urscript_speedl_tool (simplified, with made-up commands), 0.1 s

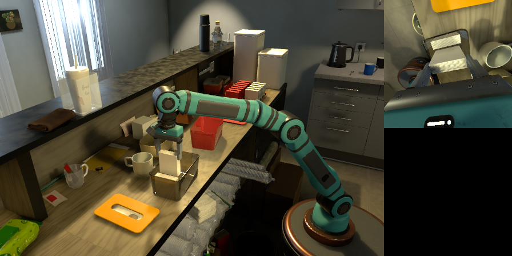R -100 591 1016, 0 100 0, -91 0 42, 81. Base. Camera 774, -1 43 90, 100 2 0

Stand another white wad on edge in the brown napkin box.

speedl(in_tool([0.002, 0.001, 0.149, 0.00, 0.00, 0.00]), a=5)
rq_move(70)
set_base([0.000, 0.000, 0.00])
